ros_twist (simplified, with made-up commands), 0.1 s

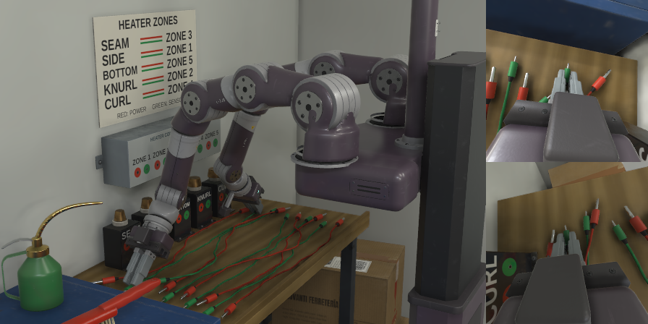R 511 -300 19, 2 -70 -71, -100 -4 0, 11. L 487 281 20, -3 71 -71, 100 5 0, 11. Base. Camera -485 1351 680, 52 -82 -26, -85 -53 -1

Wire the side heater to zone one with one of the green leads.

right_twist: {linear: {x: 0.000, y: 0.000, z: 0.000}, angular: {x: -0.01, y: 0.03, z: 0.00}}
right_gripper: {position: 0.001}
left_twist: {linear: {x: 0.000, y: 0.000, z: 0.000}, angular: {x: 0.00, y: 0.00, z: 0.00}}
left_gripper: {position: 0.000}
cmd_vel: {linear: {x: 0.000, y: 0.000}, angular: {z: 0.00}}
